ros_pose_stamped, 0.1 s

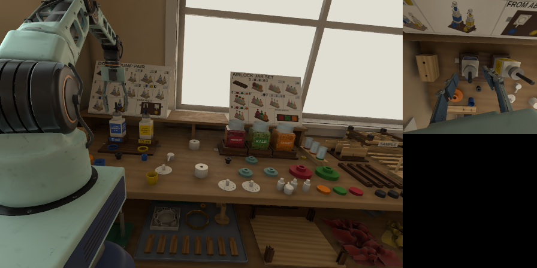R 675 133 1052, 0 -1 -100, 30 -95 1, 69. Base. Camera -260 -239 1289, 94 -5 -35, -2 -100 8
pose: {position: {x: 0.6749, y: 0.1329, z: 1.0515}, orientation: {x: 0.988, y: 0.152, z: -0.001, w: 0.004}}
gripper: {position: 0.0689}
base: {forward: 0.0000, left: 0.0000, turn_left: 0.000}

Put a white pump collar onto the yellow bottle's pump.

pose: {position: {x: 0.6756, y: 0.1258, z: 1.0940}, orientation: {x: 0.989, y: 0.150, z: -0.001, w: 0.004}}
base: {forward: 0.0000, left: -0.0002, turn_left: 0.000}
